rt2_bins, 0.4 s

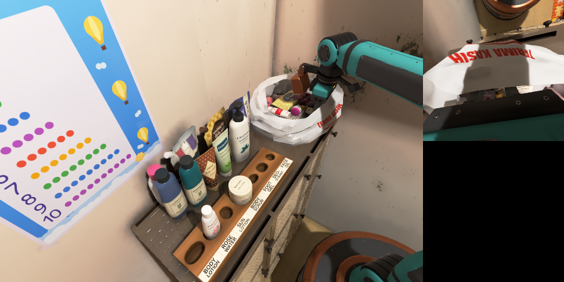R 479 -254 58, 4 0 -100, -3 100 -1, 35. Camera 306 447 601, 52 -48 -71, -76 -64 -13

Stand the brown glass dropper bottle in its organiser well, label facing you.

0 128 128 124 128 128 128 173
